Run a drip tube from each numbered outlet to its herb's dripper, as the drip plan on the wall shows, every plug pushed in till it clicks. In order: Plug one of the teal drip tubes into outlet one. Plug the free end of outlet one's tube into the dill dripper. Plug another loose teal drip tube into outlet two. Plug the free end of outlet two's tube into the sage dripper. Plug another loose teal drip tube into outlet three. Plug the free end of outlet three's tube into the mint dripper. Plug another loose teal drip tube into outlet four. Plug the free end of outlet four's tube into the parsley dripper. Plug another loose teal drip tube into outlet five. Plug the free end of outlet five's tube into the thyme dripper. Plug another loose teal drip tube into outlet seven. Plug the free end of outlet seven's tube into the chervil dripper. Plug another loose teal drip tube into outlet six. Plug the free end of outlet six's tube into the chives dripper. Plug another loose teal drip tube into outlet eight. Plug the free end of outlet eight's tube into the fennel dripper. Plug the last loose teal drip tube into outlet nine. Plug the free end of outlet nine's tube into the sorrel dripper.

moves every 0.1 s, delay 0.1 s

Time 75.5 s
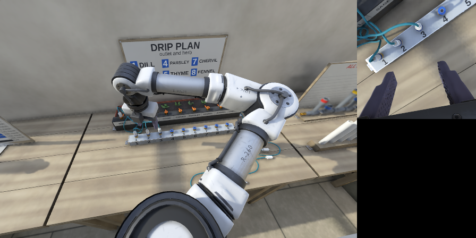C546 R472599340503599513597501474058e557551313 E491546

R552499469476516510500e543511445
R552499470477517511500e539510440
R551499470478516512500e534515438
R550503471479515513500e528512435
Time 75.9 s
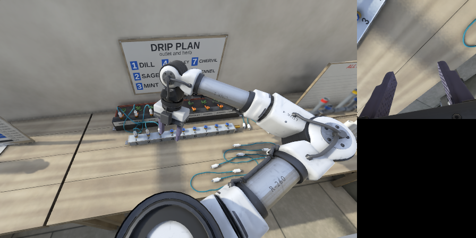C546 R494599327488597480587501451058e576558292 E491546

R549507472480515513500e522515436
R547513473482514513500e515511439
R545520475484513514500e510514443
R543526476486513513500e506517447
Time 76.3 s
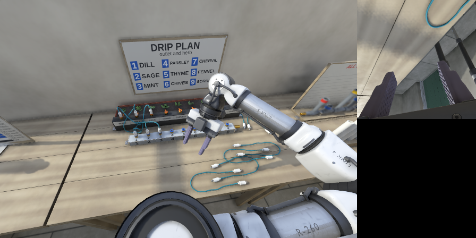C546 R515602314463583459574500433058e586564265 E491546

R540531478488512513500e502513455
R536536480489511512500e500517463
R532538482491509511500e499510473
R522535488494506507500e499506486
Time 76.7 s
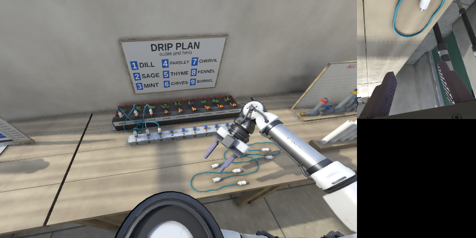C546 R532615305440565454561500421058e587571245 E491546

R512528493497503504500e500508494
R505517498
hold
R500500500500500499500
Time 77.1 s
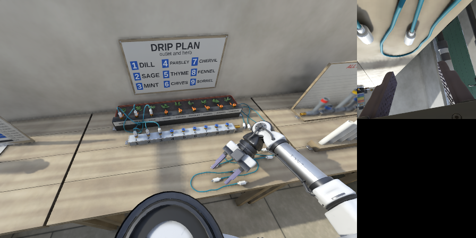C546 R538626301432557454556501417058e587575240 E491546

hold
R500501500500500500474
R499510500500499500500
R498520500500497500500
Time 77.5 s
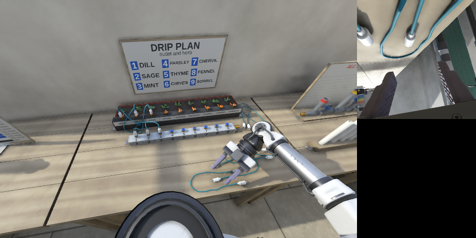C546 R538627301432557454556500417058e587575241 E491546

R498525501500497500500
R499524501500497500500
R500518500
R500511500
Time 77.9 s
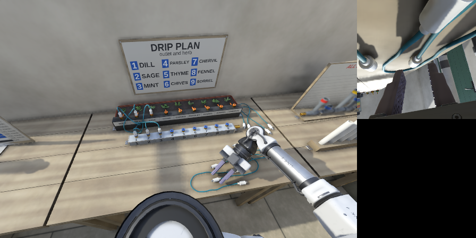C546 R538636301434557451559500419032e587580244 E491546

R500505500
hold
R500502500500500499468
hold
hold
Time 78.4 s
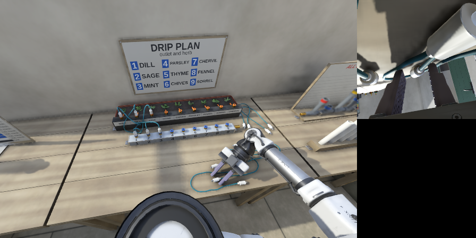C546 R538638301434557451560500420032e587582244 E491546

hold
hold
hold
hold
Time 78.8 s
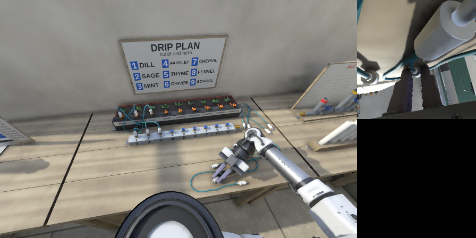C546 R538638301434557451560500420012e587582244 E491546

hold
R501486500500501500500
R503469502499503501500
R507452506498507503500e501475494
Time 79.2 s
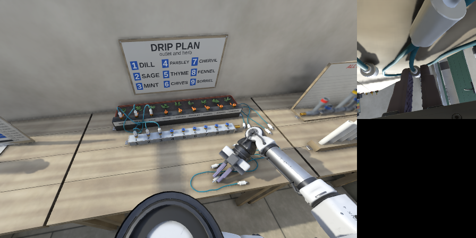C546 R538634301433557452559500419012e587581243 E491546

R510443510497511505500
R513438513496514507500
R514438514496516508500e498478492
R516438514496516509500e497476490
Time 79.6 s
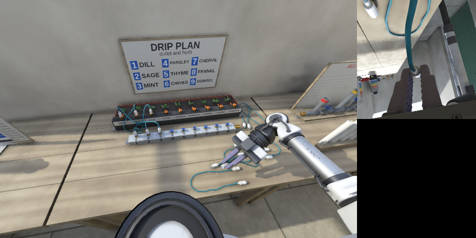C546 R543610306422550462544500410012e587570240 E491546

R516438515497516509500e496476490
R516438515497517509500e496479492
R515438515498517509500e496481492
R515438515499516509500e495481492
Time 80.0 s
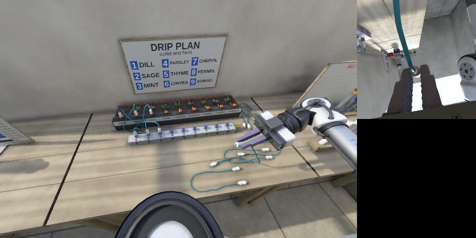C546 R550584312410539481521500402012e585560236 E491546

R516438515499516510500e494480492
R516437515499517510500e494481493
R516437515500517510500e494482493
R516437515501517509500e494482494
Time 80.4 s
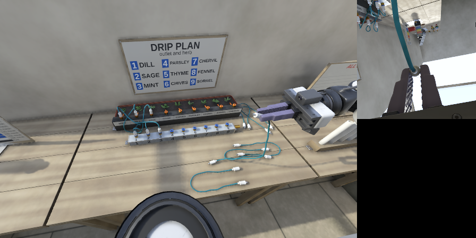C546 R556558318404526503497500400012e583552233 E491546

R517438515501517509500e496490495
R518439516501516509500e499497500
R521440518502515509500e499493506
R527446522502511507500e500488521
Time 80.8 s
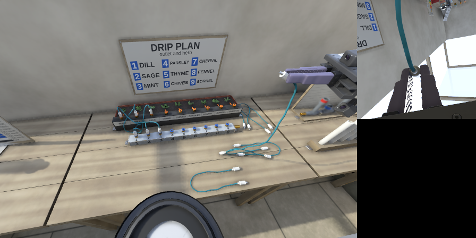C546 R564532325405514526473500404012e581547232 E491546

R532451524501507504500e502490537
R530450523501504502500e502491548
R523449518e499491553
R514455511e495488546
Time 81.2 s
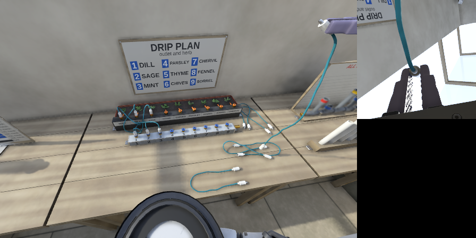C546 R576510334407509536464500407012e581542246 E491546

R507467506
R503482503
R501494501
hold
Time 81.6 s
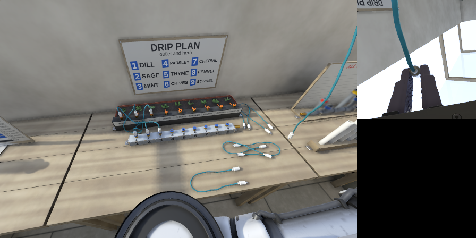C546 R579498337407509536464500407012e579537260 E491546

hold
hold
hold
hold
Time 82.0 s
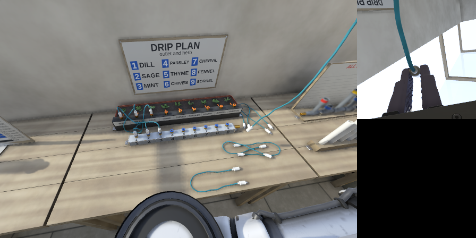C546 R579498337407509536464500407012e579537260 E491546

hold
hold
hold
hold
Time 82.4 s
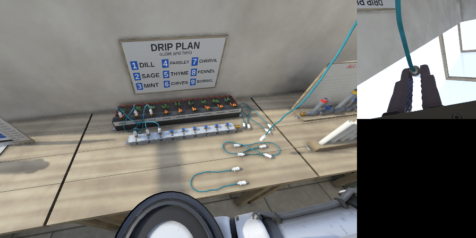C546 R579498337407509536464500407012e579537260 E491546

hold
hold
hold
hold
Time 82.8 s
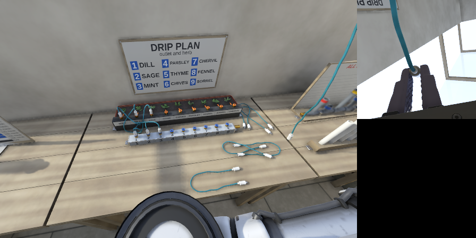C546 R579498337407509536464500407012e579537260 E491546

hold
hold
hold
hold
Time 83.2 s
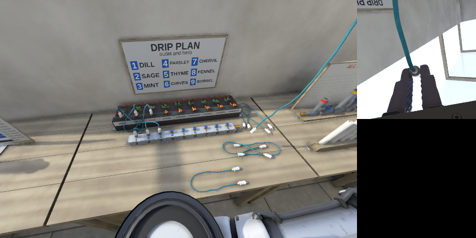C546 R579498337407509536464500407012e579537260 E491546

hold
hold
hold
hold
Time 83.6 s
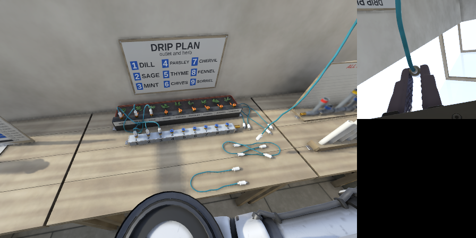C546 R579498337407509536464500407012e579537260 E491546

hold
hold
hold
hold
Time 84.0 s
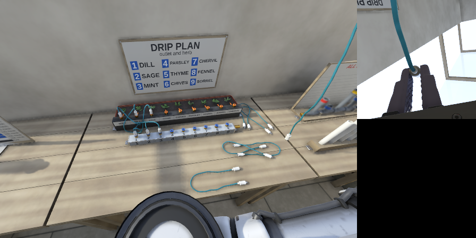C546 R579498337407509536464500407012e579537260 E491546

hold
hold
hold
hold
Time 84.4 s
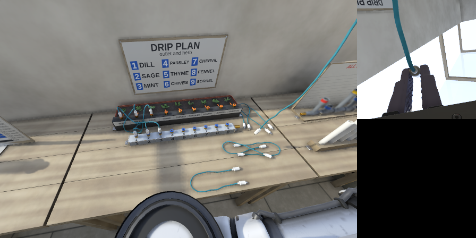C546 R579498337407509536464500407012e579537260 E491546

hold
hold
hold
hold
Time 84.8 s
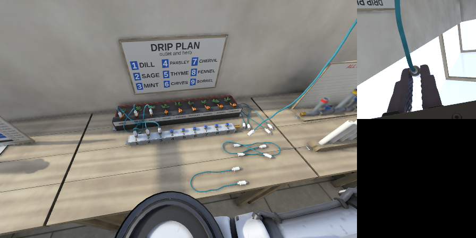C546 R579498337407509536464500407012e579537260 E491546

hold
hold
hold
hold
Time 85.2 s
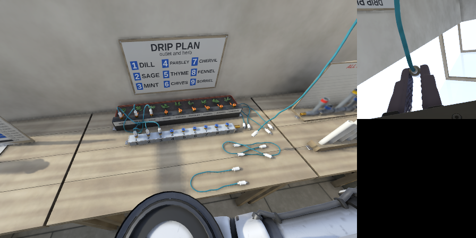C546 R579498337407509536464500407012e579537260 E491546

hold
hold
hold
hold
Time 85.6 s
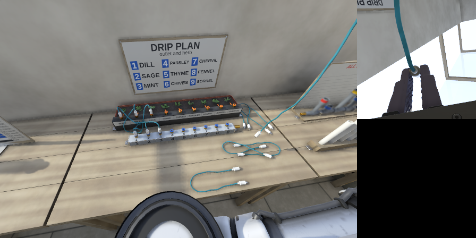C546 R579498337407509536464500407012e579537260 E491546

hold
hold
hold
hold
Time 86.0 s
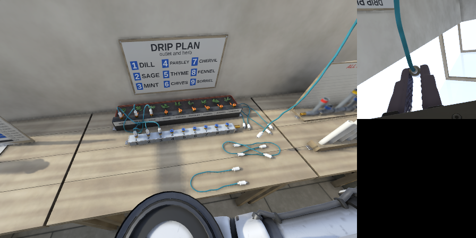C546 R579498337407509536464500407012e579537260 E491546

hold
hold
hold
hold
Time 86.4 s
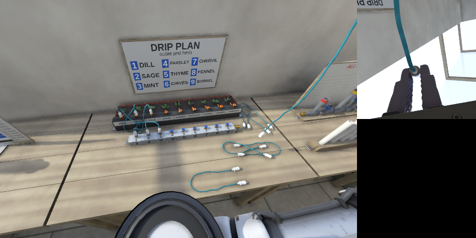C546 R579498337407509536464500407012e579537260 E491546

R486503496500498500500e505508488
R469505491500496500500e507514473
R454508485500495500500
R445509482499495500500
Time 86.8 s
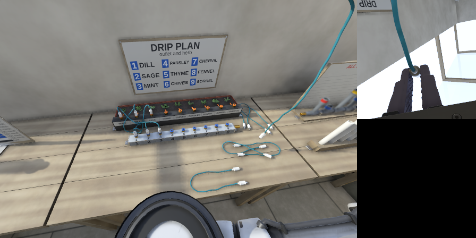C546 R570499334406509533467501405012e580540255 E491546

R440511480499494500500e502511463
R440511480500494500500e500508468
R440511481500494500500e499507474
R440511481500494500500e499507479
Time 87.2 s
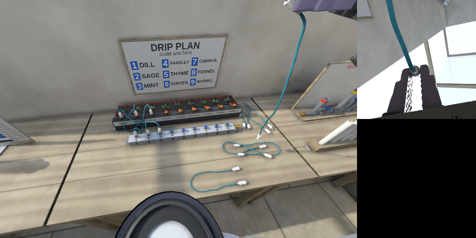C546 R545504326404509525475500403012e582545240 E491546

R440512481500494500500e499506483
R440512481500493500500e499504487
R441517483499493499500e500505493
R445525486499493497500e505515504
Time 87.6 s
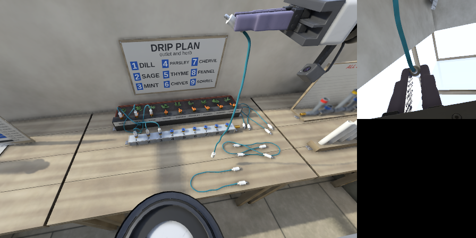C546 R520509319402510516484500401012e581547232 E491546

R457539492499493493500
R471552500499492487500
R483561510500489478500e500486524
R489562517501486470500e495469536
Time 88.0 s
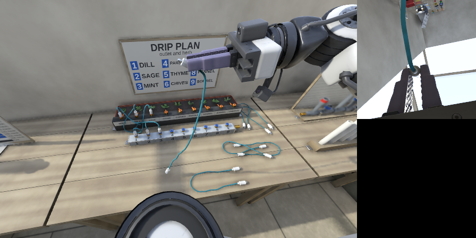C546 R503527317403524504496500400012e583552235 E491546

R492557522502483464500e491462550
R493549523505482461500e491475565
R493544524509481460500e490490572
R493541525511481461500e485494570
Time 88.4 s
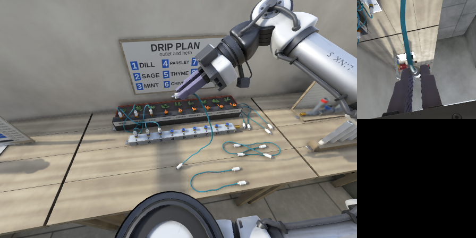C546 R500551326430569484522500402012e581540256 E491546

R493540525514481462500e479487558
R494540525517481463500e477486549
R493545527520482464500e477488541
R493550529521484467500e477494539
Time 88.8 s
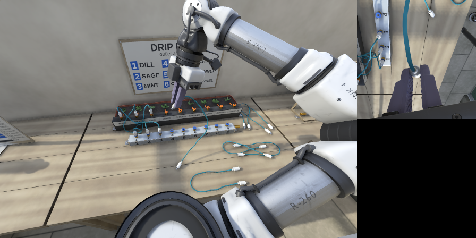C546 R497568336482598490549500413012e573536282 E491546

R492554529521488471500e479500536
R493555529519492475500e481509538
R493556527517496480500e480514538
R492557526515498483500e477511536
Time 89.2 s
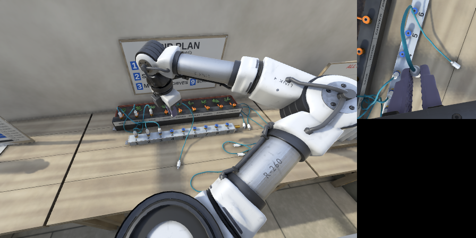C546 R495591349523596517562499422012e563536299 E491546

R493558524513499485500e473509535
R494556521511500488500e472512533
R496548513508500492500
R498536506504500496500
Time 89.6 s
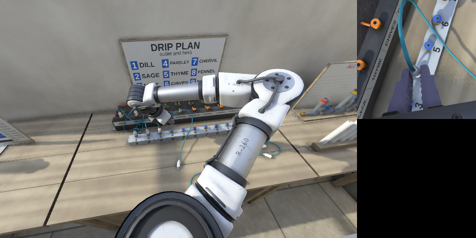C546 R492614359542584534563499422012e552541314 E491546

R499520501
hold
hold
hold
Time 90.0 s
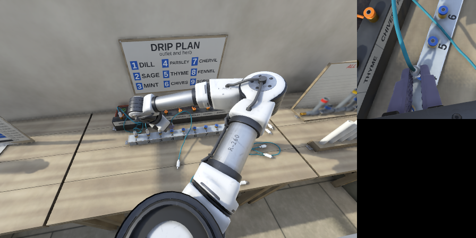C546 R492621360544583535563500422012e548544319 E491546

hold
hold
R500503497
R500506496
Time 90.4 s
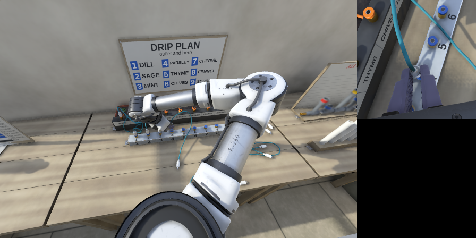C546 R492621359544583535563500422012e548544318 E491546

R500508497
R500508499
R500511500
R500514499
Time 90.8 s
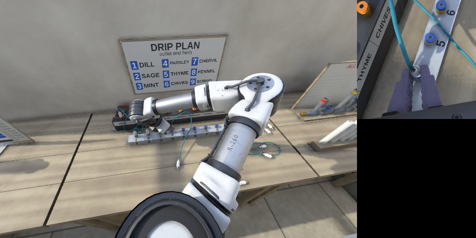C546 R492624359544583536563500422012e548545319 E491546

R500518500
R500522500
R500519500
hold
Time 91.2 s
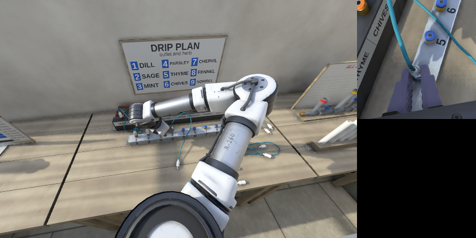C546 R491626359546581537563500422013e547547322 E491546

R500509500
R500502500
R500500500
hold
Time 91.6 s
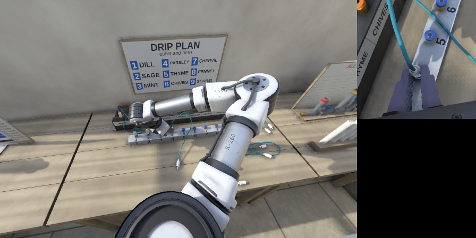C546 R492626358545582536563500422012e547546320 E491546

hold
R499500500500500501518
hold
hold
hold
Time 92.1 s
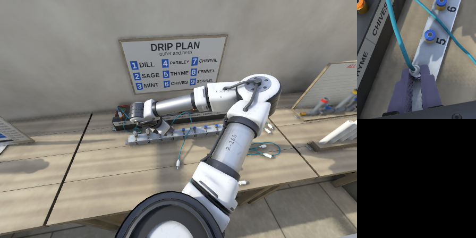C546 R492626358544583536563500422012e548546320 E491546

hold
hold
hold
hold
R496490495498498502500
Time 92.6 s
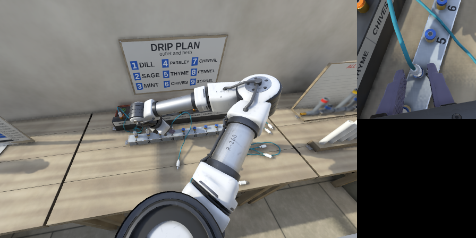C546 R491626358543583536563500422030e548547320 E491546

R493479490495495505500
R494474487487488512500e528499476
R497475485480481519500e543512465
R500478485476478521500e542521466
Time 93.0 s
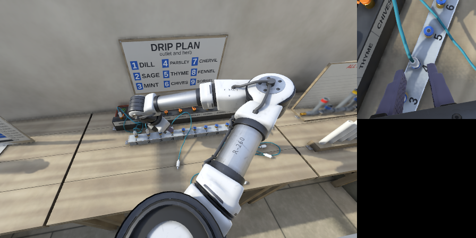C546 R489619355533589531570499428030e554545315 E491546

R502480485474478519500e531526476
R503482485471478517500
R505483484470477515500
R505484483469477512500e496512509
